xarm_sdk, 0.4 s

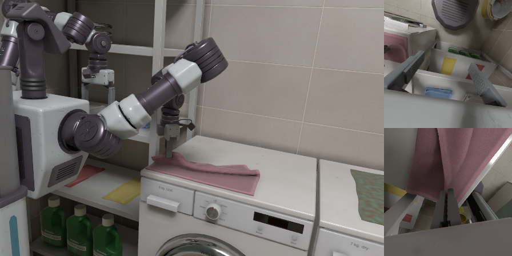R 391 -265 41, 1 0 -100, -76 -65 -1, 3. L 309 -11 209, 0 0 -100, 0 100 0, 104. Camera -540 -722 445, 90 36 -26, 39 -92 8
right.set_servo_cartesian([391.3, -265.3, 40.8, -179.4, -0.4, -49.1])
right.set_gripper_position(24)
left.set_servo_cartesian([309.0, -10.6, 208.8, 179.9, -0.1, -179.9])
left.set_gripper_position(850)

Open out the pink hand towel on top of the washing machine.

right.set_servo_cartesian([441.8, -264.0, 92.9, -175.7, -2.0, -66.2])
right.set_gripper_position(3)
left.set_servo_cartesian([308.9, -10.6, 208.9, 180.0, 0.0, -179.9])
